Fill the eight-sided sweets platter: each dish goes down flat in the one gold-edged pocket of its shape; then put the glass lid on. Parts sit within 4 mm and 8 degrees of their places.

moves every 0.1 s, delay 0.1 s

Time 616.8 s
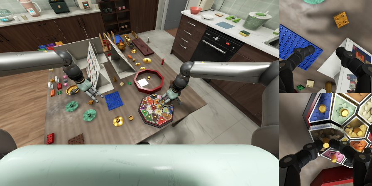C556 R556657340496600500404496471008t500487644i523578645m500513646r477578645e614552303 L407647348502600498417503555036t500527645i523397629m500474647r477398629e373539292 E500556

R500510499
R500512499
R500511499
R500507499
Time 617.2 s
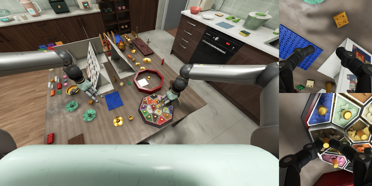C556 R557661340496600499404496472008t500487644i523578645m500513646r477578645e614554303 L407647348502600498417503555036t500527645i523397629m500474647r477398629e373539292 E500556

R501504499
hold
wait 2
R500500499t500506498m500492497
Rt500500499m500499500
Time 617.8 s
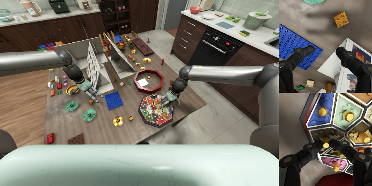C556 R557663340496600499404496472008t500487644i523578645m500513646r477578645e613556303 L407647348502600498417503555036t500527645i523397629m500474647r477398629e373539292 E500556

Rt500499500m500501500
Rt500499500
Rt500499500m500501500
R500497499t500499500
R500490499t500495500i500502499m500505500r500502499
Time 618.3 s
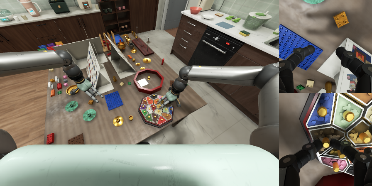C556 R557664340496600499404496472012t500485645i523578645m500515646r477578645e613556303 L407647348502600498417503555036t500527645i523397629m500474647r477398629e373539292 E500556

R500480500t500489500i500512494m500509500r500513493
R495470509501501500500t500487500i500517491m500512500r500518489
R489465520502501500500t500486500i500514492m500513500r500518488
R480474534503502500500i500513491m500509500r500512491
